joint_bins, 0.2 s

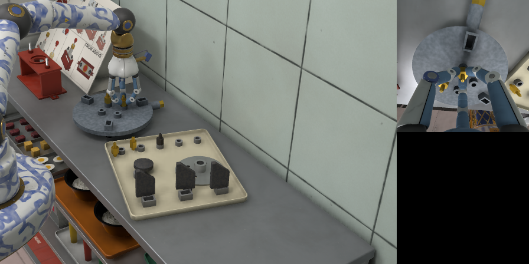R joints -51 67 -65 73 60 75 109, 602 186 70, 0 1 -100, -54 -84 -1, 12, tips 0 -14 146, 12 7 146, -13 7 146. Torso joints 528. Base. Camera -469 -1195 1040, 60 60 -53, 72 -69 4

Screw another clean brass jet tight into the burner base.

126 133 120 127 135 133 207 16 128 128 128 128 128 128 128 128 128 128 128 128 128
